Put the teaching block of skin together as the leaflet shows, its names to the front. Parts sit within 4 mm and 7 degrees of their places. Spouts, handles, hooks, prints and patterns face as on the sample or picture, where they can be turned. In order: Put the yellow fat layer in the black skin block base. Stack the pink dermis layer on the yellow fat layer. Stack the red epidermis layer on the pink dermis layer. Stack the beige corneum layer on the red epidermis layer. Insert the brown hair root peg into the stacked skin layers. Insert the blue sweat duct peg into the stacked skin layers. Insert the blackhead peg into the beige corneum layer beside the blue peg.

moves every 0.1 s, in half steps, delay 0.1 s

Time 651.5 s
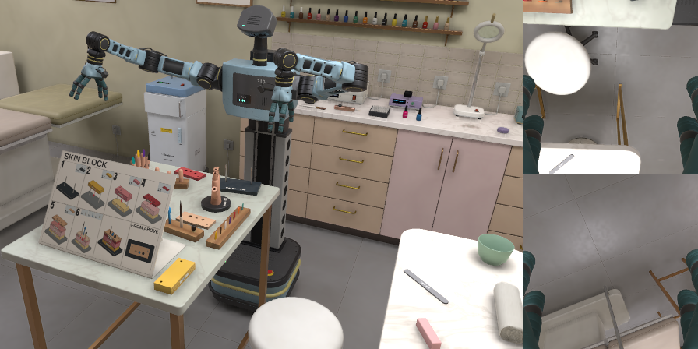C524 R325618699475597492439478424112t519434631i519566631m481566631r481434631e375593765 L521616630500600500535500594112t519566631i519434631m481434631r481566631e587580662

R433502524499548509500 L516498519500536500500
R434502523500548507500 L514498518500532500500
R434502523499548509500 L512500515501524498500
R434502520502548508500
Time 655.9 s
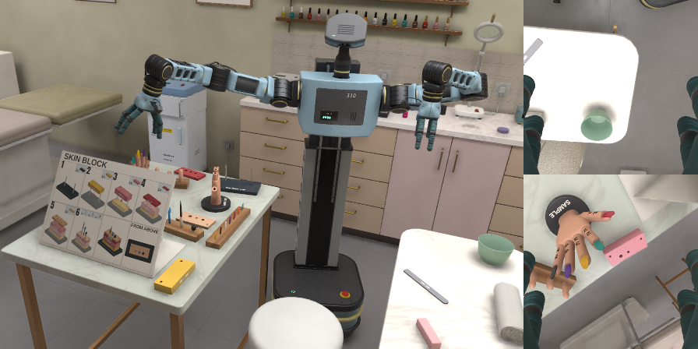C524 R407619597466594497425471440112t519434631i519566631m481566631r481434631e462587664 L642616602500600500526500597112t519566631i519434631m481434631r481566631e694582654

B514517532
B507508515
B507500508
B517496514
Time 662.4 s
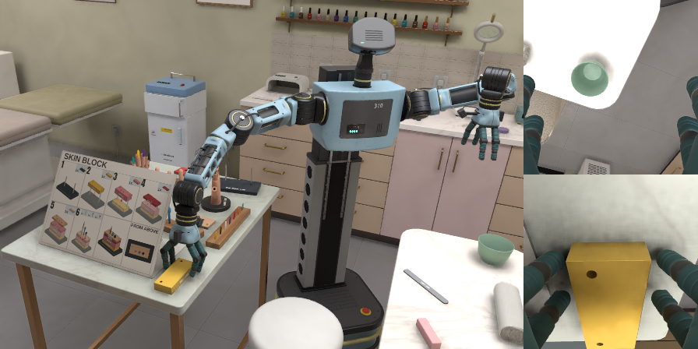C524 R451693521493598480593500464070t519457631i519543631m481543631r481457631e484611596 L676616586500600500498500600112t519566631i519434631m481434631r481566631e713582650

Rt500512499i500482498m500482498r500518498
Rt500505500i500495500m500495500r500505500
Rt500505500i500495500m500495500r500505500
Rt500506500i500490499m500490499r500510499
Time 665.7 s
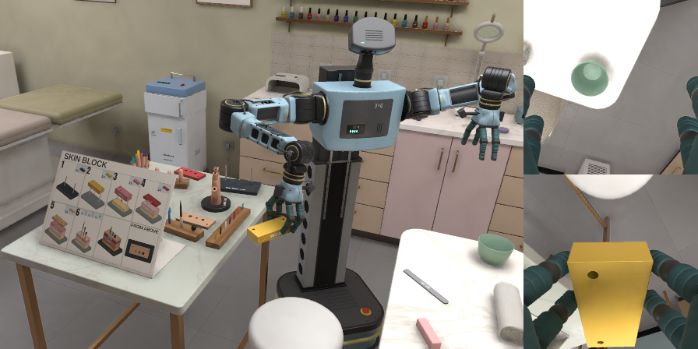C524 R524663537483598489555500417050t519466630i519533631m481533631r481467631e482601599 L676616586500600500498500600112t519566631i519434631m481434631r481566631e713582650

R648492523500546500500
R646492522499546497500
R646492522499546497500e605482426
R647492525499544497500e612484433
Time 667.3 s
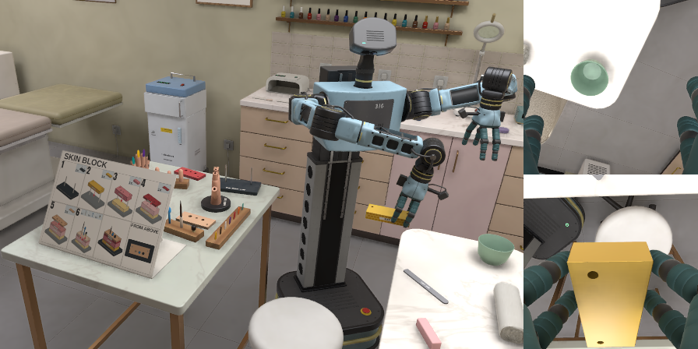C524 R614659549480598508462500407050t519466630i519533631m481533631r481467631e553596572 L677616586500600500498500600112t519566631i519434631m481434631r481566631e713582650

hold
hold
hold
hold
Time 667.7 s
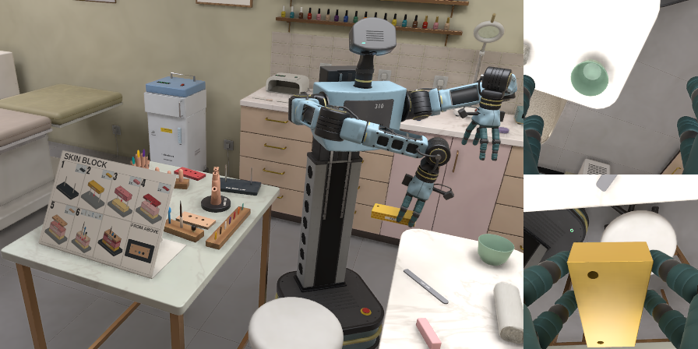C524 R617659550481598508460500408050t519466630i519533631m481533631r481467631e556597573 L676616586500600500498500600112t519566631i519434631m481434631r481566631e713582650

hold
hold
R494498501
R493498500
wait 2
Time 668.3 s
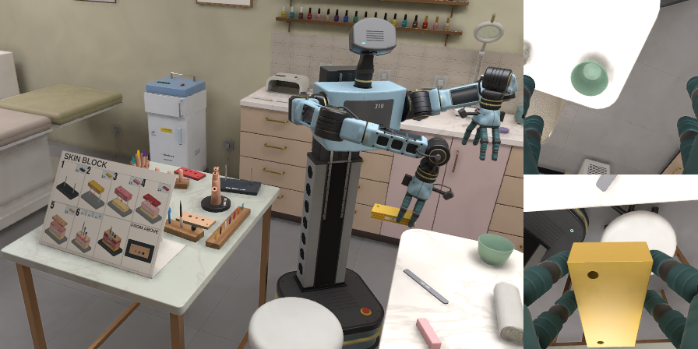C524 R617659550481598508460500408050t519466630i519533631m481533631r481467631e555597573 L676616586500600500498500600112t519566631i519434631m481434631r481566631e713582650

hold
R498498503502502501500
B492501502
B477502506
B461503510
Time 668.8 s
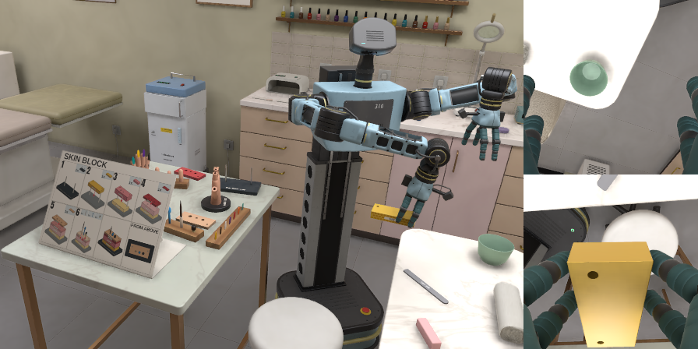C524 R617660552481598509460501409050t519466630i519533631m481533631r481467631e555597576 L677617588500600501498499600112t519566631i519434631m481434631r481566631e712582655

Rt500514499i500476494m500476494r500524494 B453504513
B452505513
B460504511
B476502507
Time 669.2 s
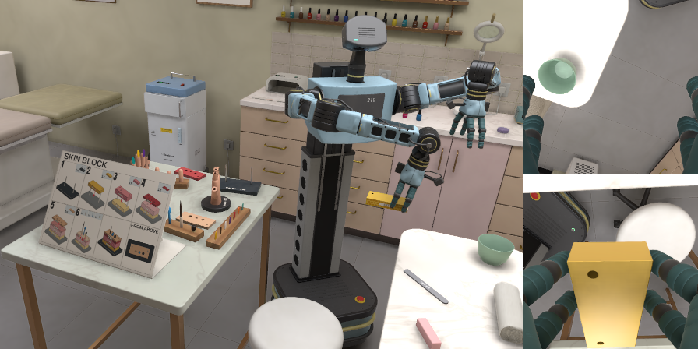C524 R617658573481598507463500407050t519466631i519533631m481533631r481467631e555596590 L675615612500600499494501600112t519566631i519434631m481434631r481566631e710582673

B489500503
Rt500513497i500478494m500478494r500522494 B487497504
Rt500513498r500522495 B473494509
B457492515
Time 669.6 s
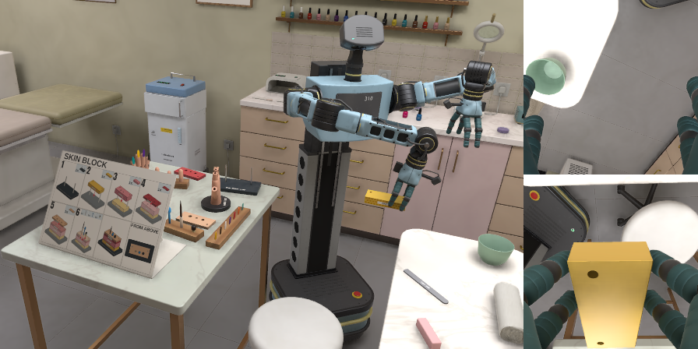C524 R617661577480598509464501407050t519466631i519533631m481533631r481467631e555597597 L675617615500600501493499600112t519566631i519434631m481434631r481566631e708582682

Rt500512498 B448490517
B447490517
B453491515
B466494511
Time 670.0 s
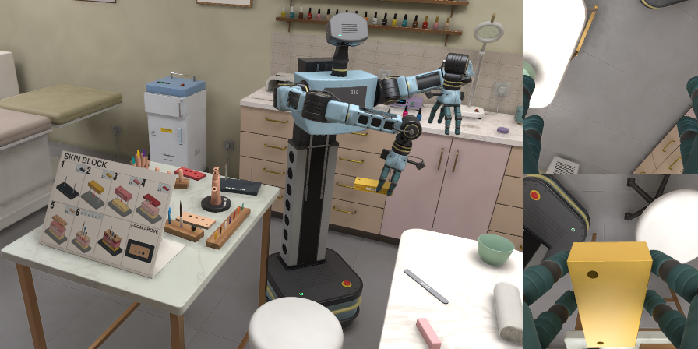C524 R610658603481598506469500405050t519466631i519533631m481533631r481466631e547597617 L665615646500600499488501599112t519566631i519434631m481434631r481566631e696582711

B483497505
B494498502
B495495501
B488491502
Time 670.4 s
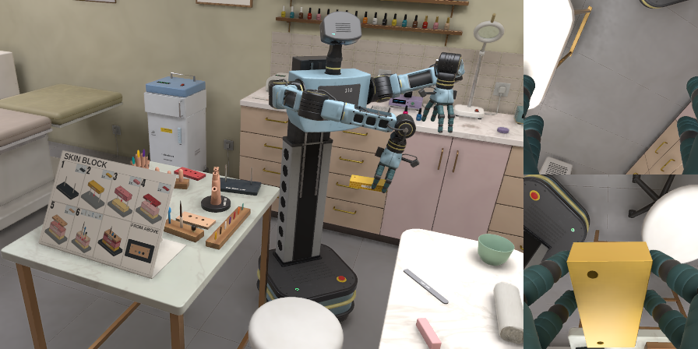C524 R609660605480598507470500405050t519466631i519533631m481533631r481466631e546597621 L665617648500600500487500599112t519566631i519434631m481434631r481566631e693582716

B481486503
B474481505
B468477506
B462473506
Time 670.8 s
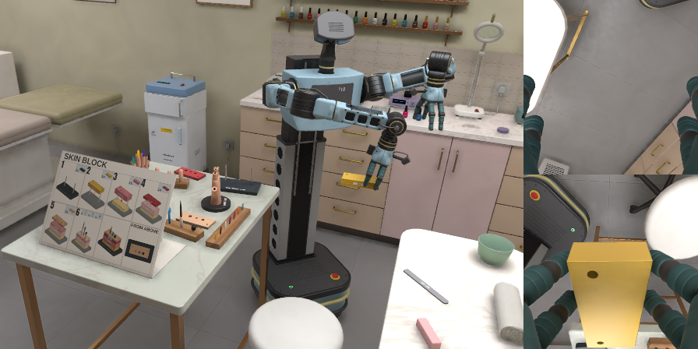C524 R601659612480598506471500404050t519466631i519533631m481533631r481466631e538596625 L656616655500600500485500599112t519566631i519434631m481434631r481566631e685582722

B458470507
B454466508
B450463509
B447461509
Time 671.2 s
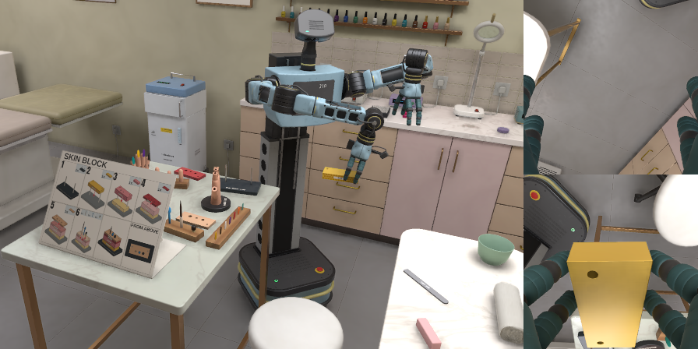C524 R585659624480598506473500404050t519466631i519533631m481533631r481466631e523597636 L638616668500600500483500599112t519566631i519434631m481434631r481566631e667582735

B444459510
B442458510
R497498501 B441457510
B441456510
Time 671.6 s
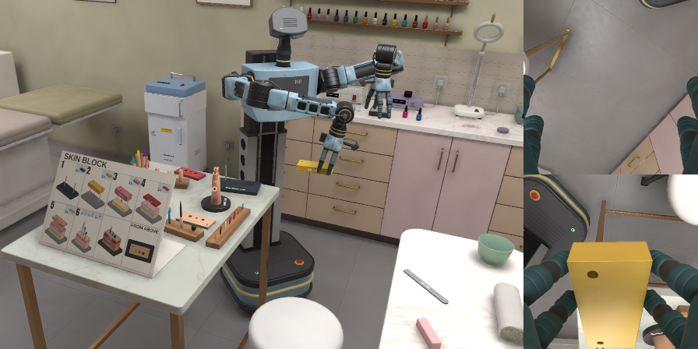C524 R559659642480598505476500403050t519466631i519533631m481533631r481466631e495597653 L611616688500600500480500598112t519566631i519434631m481434631r481566631e635582758

B440456511
B441457511
B442458510
B445459509
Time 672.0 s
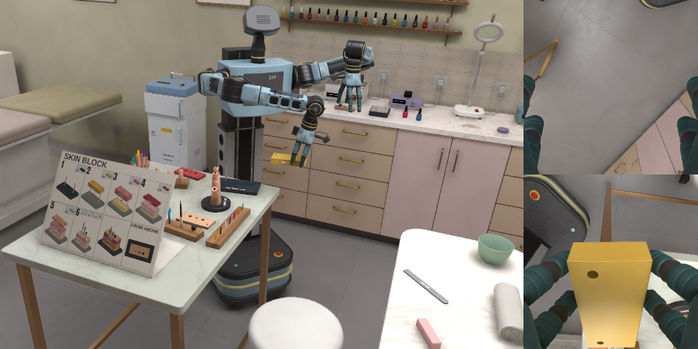C524 R538659655480598505479500402050t519466631i519533631m481533631r481466631e476597663 L589616703500600500477500597112t519566631i519434631m481434631r481566631e614582771

B447461509
B451464509
Rt500513498m500477494r500523494 B455467508
B459470507
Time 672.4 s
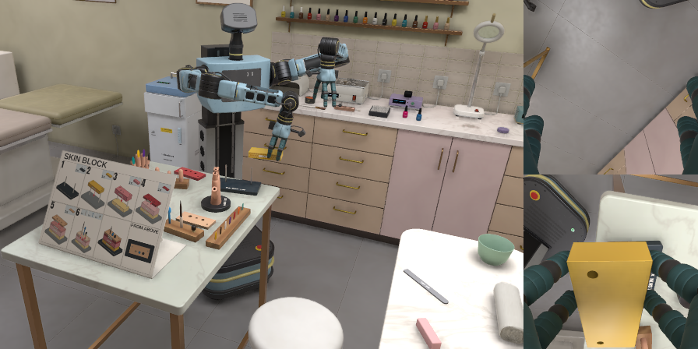C524 R516659668480598504482500402050t519466631i519533631m481533631r481466631e454597675 L566616718500600500475500597112t519566631i519434631m481434631r481566631e589582787

B464474506
B469478506
B475482505
B481486503
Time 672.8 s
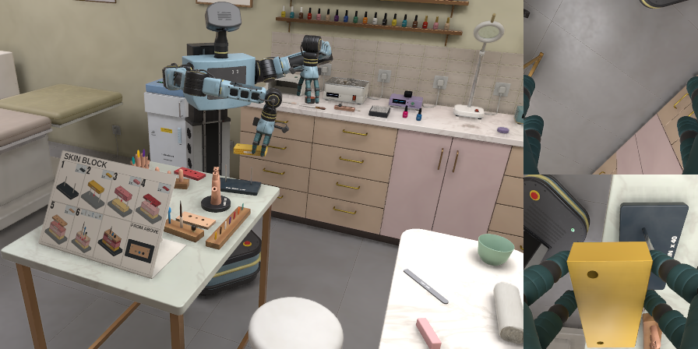C524 R502659677480598504483500401050t519466631i519533631m481533631r481466631e439597683 L550616727500600500473500596112t519566631i519434631m481434631r481566631e571582797

B488491502
B494496501
hold
hold
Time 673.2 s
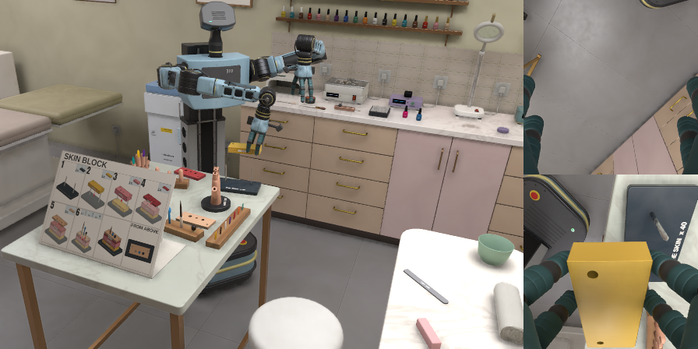C524 R497659679480598504484500401050t519466631i519533631m481533631r481466631e433597686 L545616730500600500473500596112t519566631i519434631m481434631r481566631e565582801

hold
hold
hold
hold
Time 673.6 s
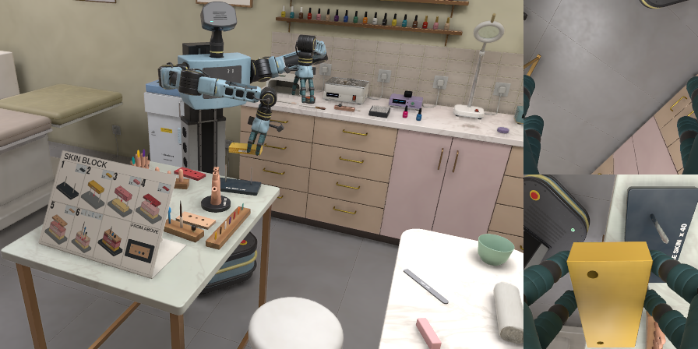C524 R498659679480598504484500401050t519466631i519533631m481533631r481466631e433597686 L546616730500600500473500596112t519566631i519434631m481434631r481566631e565582801

hold
hold
R493500489
R488504474
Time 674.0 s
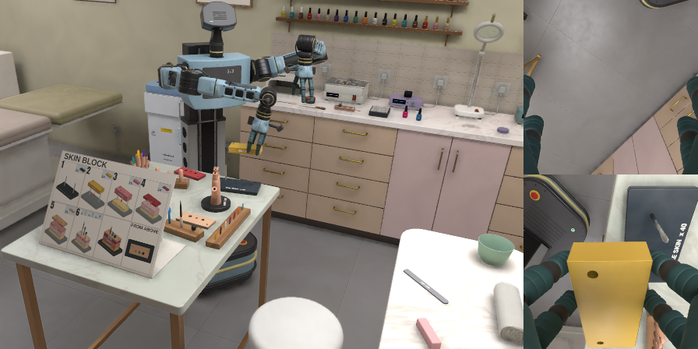C524 R498659679480598504484500401050t519466631i519533631m481533631r481466631e433597686 L546616730500600500473500596112t519566631i519434631m481434631r481566631e565582801

R478510451499500502500
R475516435
R471522425498502503500
R473528429
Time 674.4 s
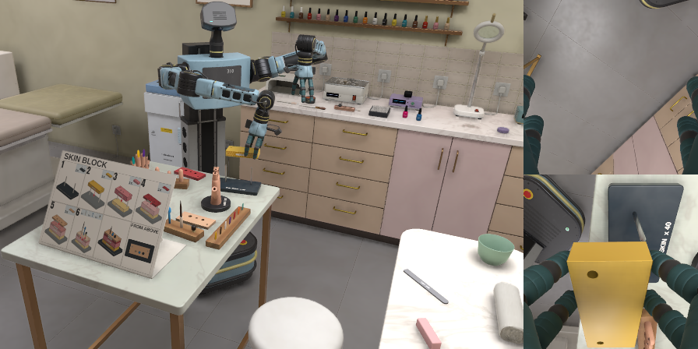C524 R494662670479598504484500401050t519466631i519533631m481533631r481466631e431599685 L546616730500600500473500596112t519566631i519434631m481434631r481566631e565582801

R480530445498502503500
R487528464
R492520483
hold
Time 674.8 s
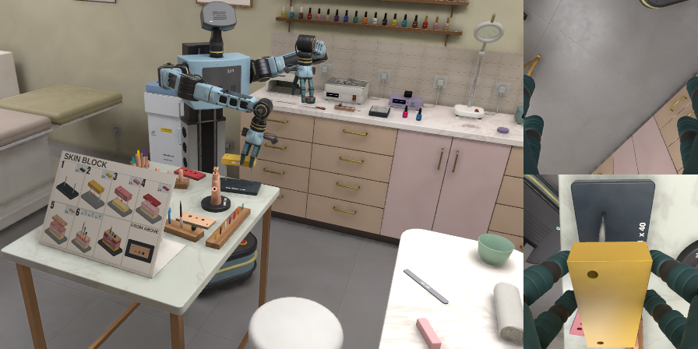C524 R492666662478597503483499401050t519466631i519533631m481533631r481466631e432602685 L546616730500600500473500596112t519566631i519434631m481434631r481566631e565582801

hold
hold
hold
R497500501
R497504501
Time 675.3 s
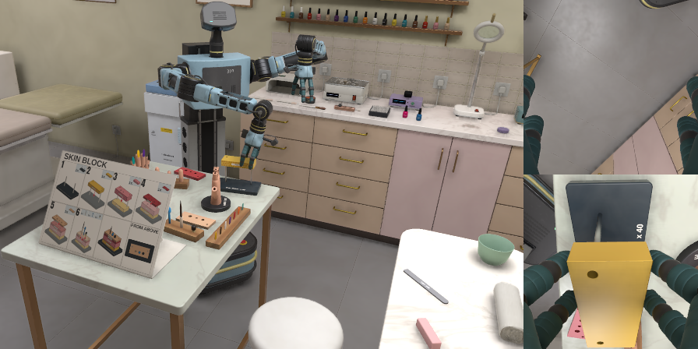C524 R492667662478597503483499401050t519466631i519533631m481533631r481466631e432602685 L546616730500600500473500596112t519566631i519434631m481434631r481566631e565582801

R496508500
R494510501500498500500
R494510501
R496510502
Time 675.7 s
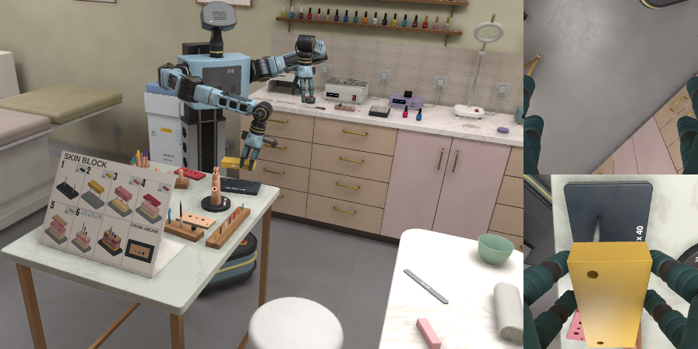C524 R492669661478597503483499401050t519466631i519533631m481533631r481466631e432603685 L546616730500600500473500596112t519566631i519434631m481434631r481566631e565582801

R497510501
R497510501
R497508501
R499506502
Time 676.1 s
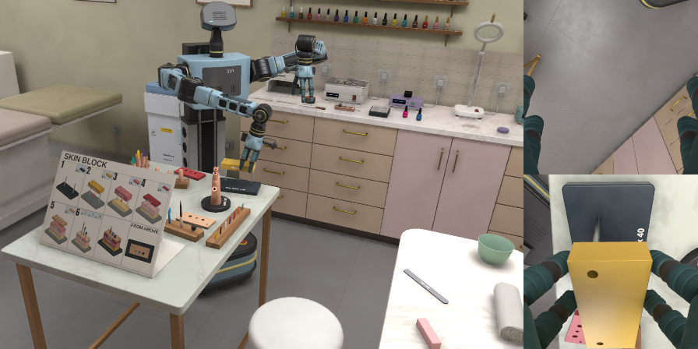C524 R491671661478597503484499401050t519466631i519533631m481533631r481466631e432604685 L546616730500600500473500596112t519566631i519434631m481434631r481566631e565582801

hold
hold
hold
R496516502
R496534502501500498500
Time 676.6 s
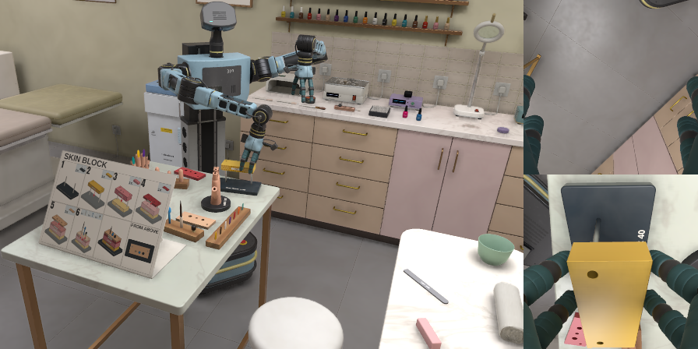C524 R492672661478597503484499401050t519466631i519533631m481533631r481466631e432605685 L546616730500600500473500596112t519566631i519434631m481434631r481566631e565582801

R496554502
R496560502e516528508
R496564502
R496560502500500500500
